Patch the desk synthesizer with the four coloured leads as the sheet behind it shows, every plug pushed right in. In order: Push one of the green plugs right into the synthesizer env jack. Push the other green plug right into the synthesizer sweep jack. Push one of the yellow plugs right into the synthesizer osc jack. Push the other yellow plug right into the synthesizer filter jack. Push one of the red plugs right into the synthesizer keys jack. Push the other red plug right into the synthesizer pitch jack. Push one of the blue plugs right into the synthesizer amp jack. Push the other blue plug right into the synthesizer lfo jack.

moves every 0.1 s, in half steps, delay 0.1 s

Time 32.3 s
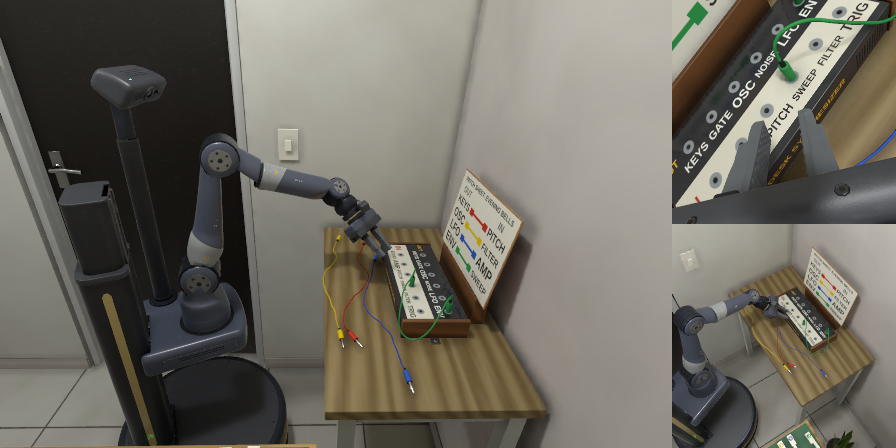C528 R542646481564568465438518423026e428576482

R446500569552532525500
R447502571552532525500
R447504571552532525500
R448506573551532523500
R448506573551532523500
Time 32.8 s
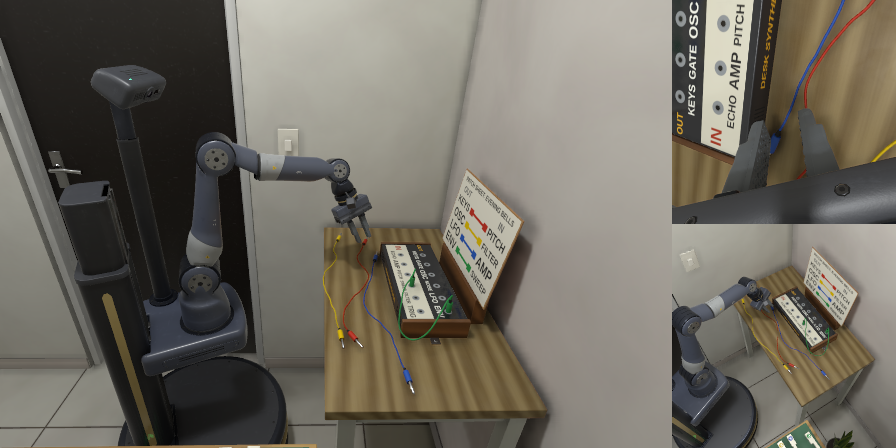C528 R528646500539591488415531458026e426575482

R449508574552532525500
R453510574552532525500
R455512573552532525500
R456516575554532524500
R459522576552534525500
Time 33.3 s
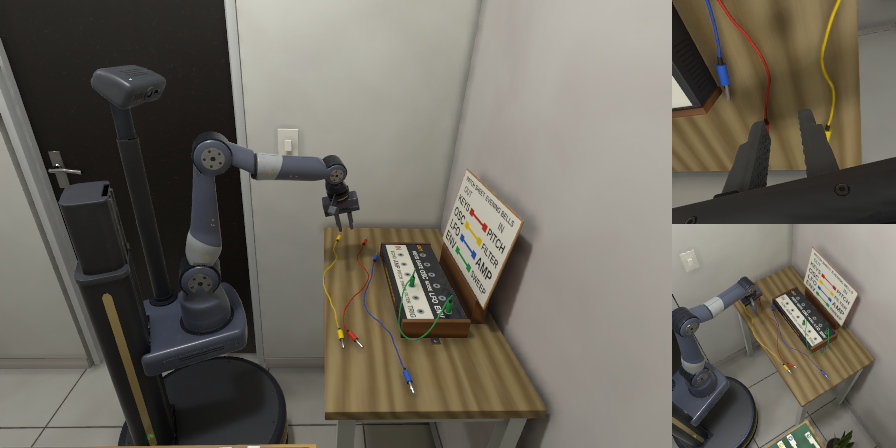C528 R515649521521594526402522499026e424575482

R462526574549532524500
R472536570542526519500
R480546561530518515500
R490544543516510507500
R497534523
